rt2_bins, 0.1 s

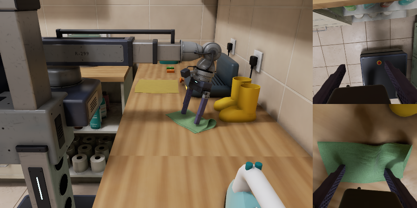R 20 -632 881, -11 25 -96, -91 -42 -1, 80. L 470 170 873, 0 0 -100, 0 -100 0, 80. Camera -774 -515 1260, 92 1 -39, 1 -100 0

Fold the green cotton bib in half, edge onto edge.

0 128 129 128 128 129 128 0 128 128 128 128 128 128 0
